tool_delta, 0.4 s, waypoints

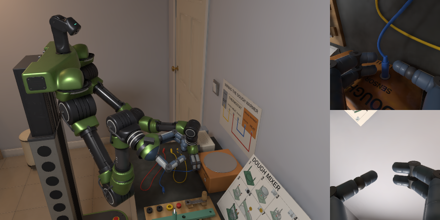R 59 476 653, 99 13 -11, 15 -43 89, 23, tips 0 -20 129, 12 19 131, -12 19 131. L 149 913 1093, 12 85 -51, -11 53 84, 23, tips 0 21 130, 12 -20 131, -12 -20 130. Base. Camera 1808, -1 45 89, 100 1 0

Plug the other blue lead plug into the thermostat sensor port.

R500500500500500500501t500499500i500500500m500500500 L504500487500500500501t500500500i500499500m500499500
